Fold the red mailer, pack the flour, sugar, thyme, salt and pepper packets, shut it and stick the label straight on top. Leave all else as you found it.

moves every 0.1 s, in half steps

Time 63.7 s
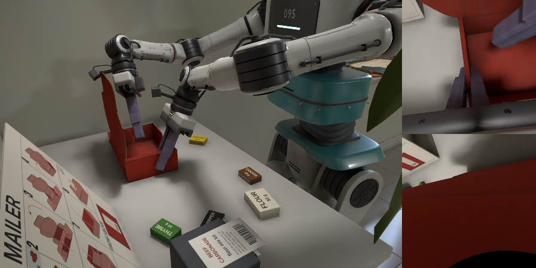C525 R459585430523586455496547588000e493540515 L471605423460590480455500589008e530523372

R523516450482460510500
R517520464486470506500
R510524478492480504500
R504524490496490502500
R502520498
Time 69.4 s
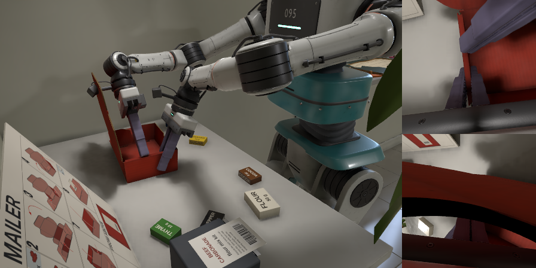C525 R464593420530582451466557575001e494543507 L473605423461590481455499590009e530523371

R502554506 L496514496
R502558506 L496516496
R502558506 L496518496
R502560506 L496522496
L496524496
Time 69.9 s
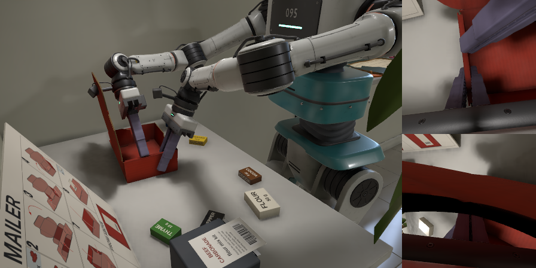C525 R464593420530581450466558574002e494543507 L473606423461590481455499589009e530523371

L496526496
hold
hold
R504540506 L498520498500500496506
R506520506 L500514498
R508500506 L500510498
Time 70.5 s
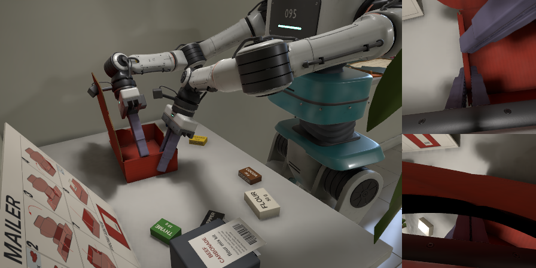C525 R464593420530582451467557575001e494543508 L473606423461590481455499590009e530523371

R512486508 L502506494
R510478504 L512504476
R506480500504500502500 L523504456
R522484486512500514500 L527504448
R536486475520500526500 L527504448
